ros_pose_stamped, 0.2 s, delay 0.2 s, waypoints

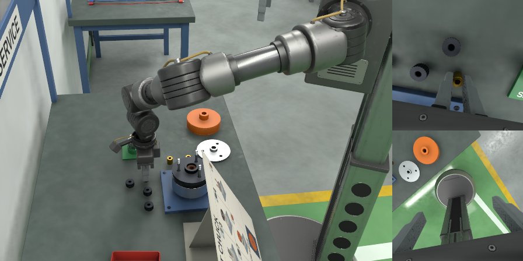R 300 -101 410, 0 0 -100, 0 -100 0, 110. L 535 351 25, 0 0 -100, 43 -90 0, 17. Base. Camera 130 1256 957, 21 -76 -61, -96 -29 3
right_pose: {position: {x: 0.2997, y: -0.1008, z: 0.4102}, orientation: {x: -1.000, y: 0.000, z: 0.000, w: 0.000}}
right_gripper: {position: 0.1100}
left_pose: {position: {x: 0.5349, y: 0.3509, z: 0.0250}, orientation: {x: -0.975, y: -0.221, z: 0.001, w: 0.000}}
left_gripper: {position: 0.0167}
base: {forward: 0.0000, left: 0.0000, turn_left: 0.000}

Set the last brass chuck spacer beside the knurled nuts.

left_pose: {position: {x: 0.5347, y: 0.3511, z: 0.0246}, orientation: {x: -0.975, y: -0.223, z: 0.000, w: 0.002}}
left_gripper: {position: 0.0297}
